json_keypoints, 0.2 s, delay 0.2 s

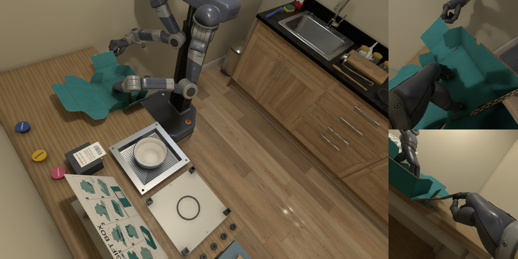R 353 -210 814, 73 21 -65, 62 19 76, 0, tips 32 78 94, 29 109 122, 5 40 64, -10 38 59, -22 38 54. L 447 72 797, 1 -1 -100, -1 100 -1, 79, tips 15 1 124, 21 -93 125, 4 -94 125, -13 -95 122, -28 -96 107. Base. Camera 866 848 1814, -49 -30 -82, -74 64 21
{"right": {"points": [265.7, -235.9, 891.4, 347.2, -212.1, 806.0, 359.6, -208.3, 821.3], "thumb": [32.3, 78.5, 94.4], "index": [28.9, 109.3, 121.7], "middle": [5.3, 40.3, 64.2], "ring": [-10.2, 37.6, 58.7], "little": [-22.3, 37.9, 54.2]}, "left": {"points": [445.9, 73.2, 916.5, 446.0, 121.7, 796.1, 447.2, 22.6, 797.0], "thumb": [14.9, 0.5, 124.3], "index": [20.9, -93.1, 125.5], "middle": [4.0, -93.9, 124.8], "ring": [-12.7, -94.9, 121.8], "little": [-28.1, -95.5, 106.8]}, "base": [0.0, 0.0, 0.000]}

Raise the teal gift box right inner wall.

{"right": {"points": [300.9, -207.7, 945.6, 365.3, -169.8, 851.2, 377.8, -162.2, 864.9], "thumb": [32.2, 78.5, 94.4], "index": [29.0, 110.7, 121.0], "middle": [5.3, 40.3, 64.1], "ring": [-10.3, 37.7, 58.7], "little": [-21.8, 38.1, 54.7]}, "left": {"points": [445.8, 74.1, 909.4, 445.1, 121.9, 789.0, 446.2, 24.2, 789.8], "thumb": [15.4, -0.5, 124.6], "index": [20.9, -93.3, 125.5], "middle": [4.1, -93.7, 124.8], "ring": [-12.7, -95.2, 121.7], "little": [-28.0, -95.5, 106.9]}, "base": [0.0, 0.1, 0.000]}
